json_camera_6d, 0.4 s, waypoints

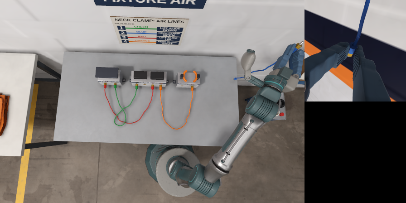R 500 -187 659, 52 -85 12, -86 -51 8, 14. Base. Camera 1310, 0 -17 -99
{"arm": {"position": [0.500, -0.187, 0.659], "rotation": [0.009, 0.143, 0.990, -0.856, -0.510, 0.081], "gripper": 0.014}, "base": [0.000, 0.000, 0.000]}

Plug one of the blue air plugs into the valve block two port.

{"arm": {"position": [0.466, -0.040, 0.634], "rotation": [-0.053, 0.262, 0.964, -0.901, -0.429, 0.067], "gripper": 0.000}, "base": [0.000, 0.000, 0.000]}
